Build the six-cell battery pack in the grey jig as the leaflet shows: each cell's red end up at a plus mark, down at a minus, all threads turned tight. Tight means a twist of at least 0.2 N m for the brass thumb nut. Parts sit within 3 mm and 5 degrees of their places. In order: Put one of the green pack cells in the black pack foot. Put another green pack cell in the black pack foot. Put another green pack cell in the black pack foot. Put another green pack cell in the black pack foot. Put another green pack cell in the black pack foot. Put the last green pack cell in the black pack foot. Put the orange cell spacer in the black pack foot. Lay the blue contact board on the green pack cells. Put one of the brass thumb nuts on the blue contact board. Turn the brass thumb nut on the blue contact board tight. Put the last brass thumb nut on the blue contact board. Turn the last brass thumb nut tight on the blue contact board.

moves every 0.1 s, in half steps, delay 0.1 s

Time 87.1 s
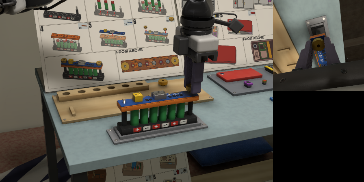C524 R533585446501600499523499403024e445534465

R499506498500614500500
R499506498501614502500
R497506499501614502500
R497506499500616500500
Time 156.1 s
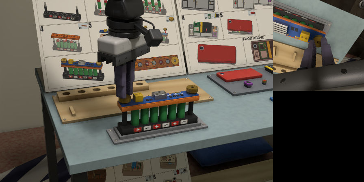C524 R497583433501600500449500414012e416525475

R500500500500388500500
R498500501500388500500e496476493
R500500500500390500500e498502501
R500500500500390500500
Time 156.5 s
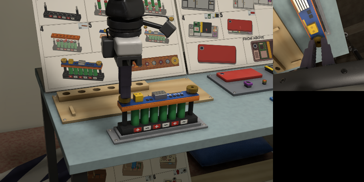C524 R497583433500600500529500404012e416519473

R500500500500388500500e500500500
R500500500502388499500e497502502
R500500500502390499500
R500500500500390500500e501506502
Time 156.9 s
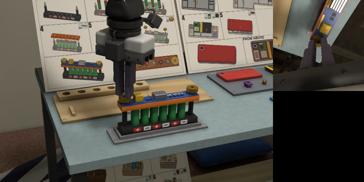C524 R497583433501600500590499456012e415519473

R500500500500396500500e500510504
R500510500500434500500
R500516500500480500500
R500512500500526500500
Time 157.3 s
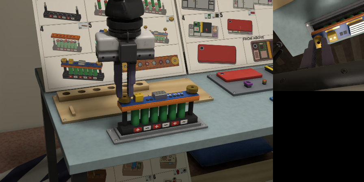C524 R497584433501600500597499523012e416519473

R500512500500560500500
R500512500500576500500
R498512501501578502500
R499512503501578502500
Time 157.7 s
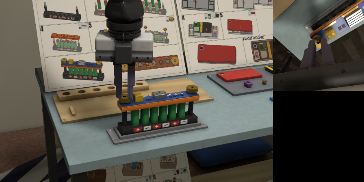C524 R497584433501600500599499490012e416522474

R499512503500572500500e501528506
R499512503500548500500e503526505
Re501510502
hold
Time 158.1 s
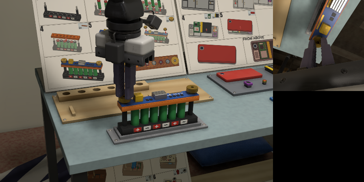C524 R497584433501600500584499446012e416526475

hold
R499504503500502500521
R501496502
R501494502
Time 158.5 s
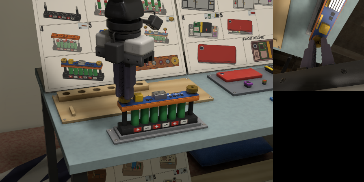C524 R497584433501600500583499445012e416526475

R500496500
R500506500
R500512500
R500516500
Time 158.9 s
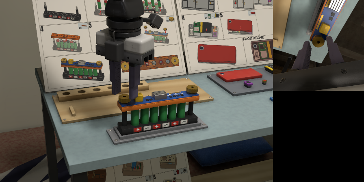C524 R497583433501600500583499444033e416526475

R500514500
R500508500
hold
hold
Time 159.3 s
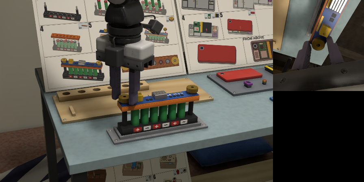C524 R497586433501600500583499444033e416527475

R500500500500500500467
hold
hold
hold
hold
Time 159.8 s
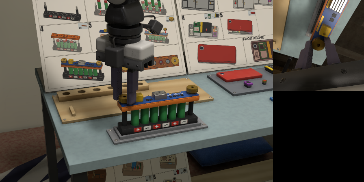C524 R497586433501600500583499444025e416527475

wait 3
R500500500500508500500
R500500500500546500500
R500500500500588500500
R500500500500610500500
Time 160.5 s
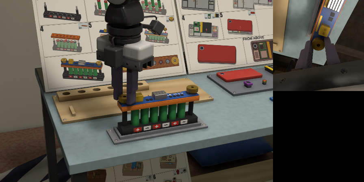C524 R497586433501600500575499434025e416527476

R502500499500614500500e508532505
R502500499500614500500
R502500499500608500500
R499502498500570500500
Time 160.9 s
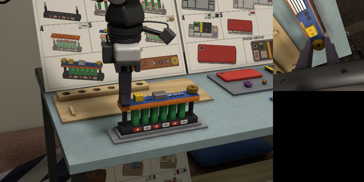C524 R497586433500600500504500400025e417533477

R499502498500528500500
hold
hold
R500502500498500501511
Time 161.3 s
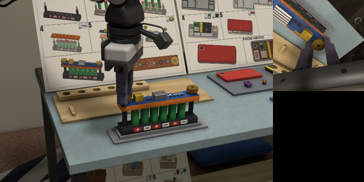C524 R497586433501600500473501404024e417534477

hold
hold
hold
hold
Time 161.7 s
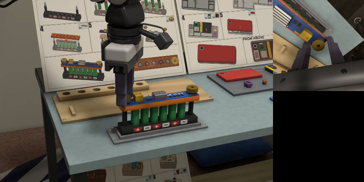C524 R497586433500600500473500404035e417535477

hold
R500484500500500500535
R500464500
R500434500
R500410500
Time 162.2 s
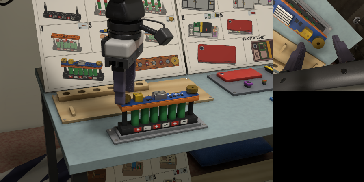C524 R497583433500600500473500404064e417533476

R502398499
R502402499
R500426500
R500454500
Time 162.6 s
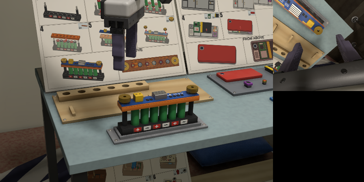C524 R497563433501600500473500404070e418523474

R500478500
hold
hold
hold
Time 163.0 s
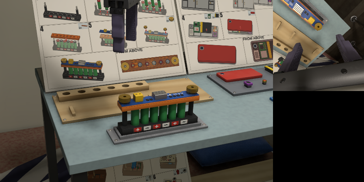C524 R497556433500600500473500404070e418520473

hold
R500510500500486500465
R500520500500472500500
R501534502502450499500
R501548502502432499500
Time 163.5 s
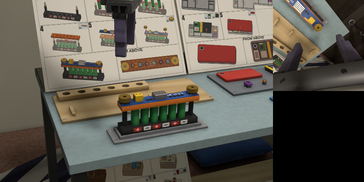C524 R497559433500600500487500401068e418520473

R500554500500422500500e492504503
R498554501500420500500
R498554501500420500500
R500554500499422498500
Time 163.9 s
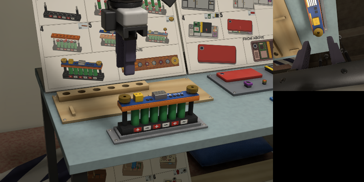C524 R497571433500600500543500410035e416520473

R499552498499428498500
R499548498500438500500
R500540500500460500500
R500532500500482500500
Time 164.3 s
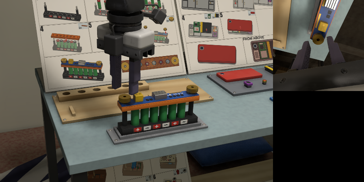C524 R497581433500600500581500441035e415519473

R500524500
R500518500
hold
hold
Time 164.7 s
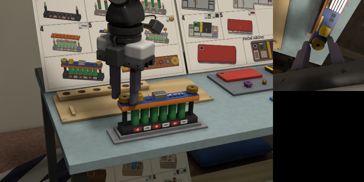C524 R497586433500600500583500444035e416521474

R500500500
hold
R500500500500500500465
hold
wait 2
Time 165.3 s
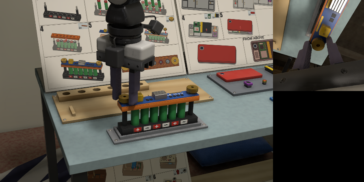C524 R497586433500600500583500444026e416521474

hold
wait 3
R500500500500506500500
R500500500500546500500
R500500500500590500500
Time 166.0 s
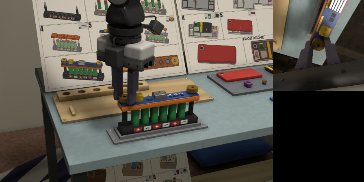C524 R497586433500600500580500440025e416521474

R500500500500610500500
R502500499500614500500
R500500500500616500500e503534508
R500500500500608500500
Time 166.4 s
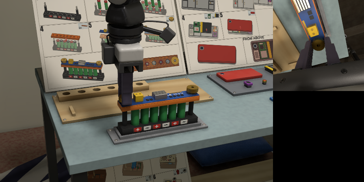C524 R497586433500600500514500401025e416526475

R500500500500570500500
hold
hold
hold
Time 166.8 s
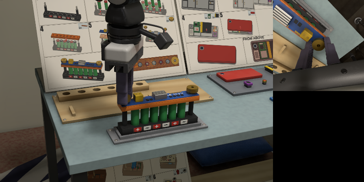C524 R497586433501600500473501404024e417530476

R499502498498500501511
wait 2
R500500500500500500500
hold
R500500500
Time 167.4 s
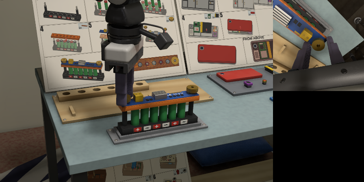C524 R497586433500600500473500404035e417530476

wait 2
R500486500500500500535
R500466500
R501434502
R501410502
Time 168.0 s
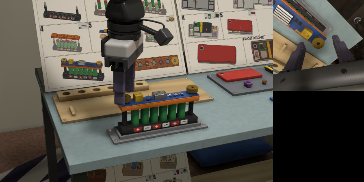C524 R497583433500600500473500404064e417529476

R502398499
R502402499
R501426502
R501452502
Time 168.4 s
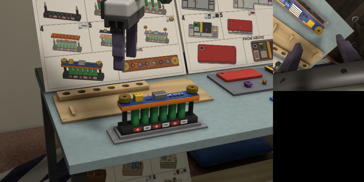C524 R497563433501600500473500404070e417519473

R500478500
hold
hold
hold
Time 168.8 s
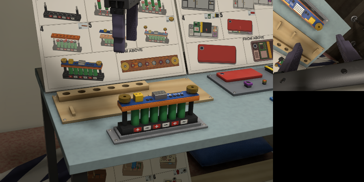C524 R497556433500600500473500404070e417516472

hold
hold
hold
hold
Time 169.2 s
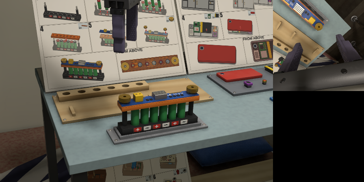C524 R497556433500600500473500404070e417516472

hold
hold
hold
hold
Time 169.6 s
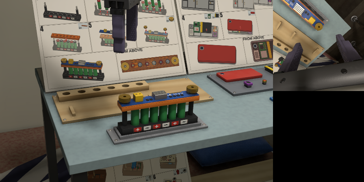C524 R497556433500600500473500404070e417516472

done
